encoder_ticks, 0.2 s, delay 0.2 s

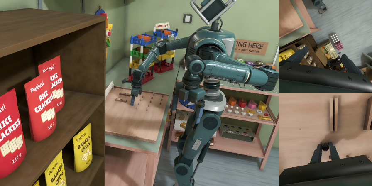R joints 74 3 -110 73 -108 63 67, 465 37 844, 14 3 -99, 19 -98 0, 25. L joints 90 136 -79 120 -84 99 -143, 121 558 1113, 1 0 -100, -79 61 -1, 110. Torso joints 492. Base. Camera 143 1417 1580, 18 -89 -42, -97 -23 7
2891,2083,800,2879,815,2765,2812,25,3067,3597,1149,3408,1091,3171,416,110,492,0,0,2048

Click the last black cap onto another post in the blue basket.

2891,2083,800,2879,815,2765,2813,7,3067,3597,1149,3408,1091,3171,416,110,492,0,0,2048
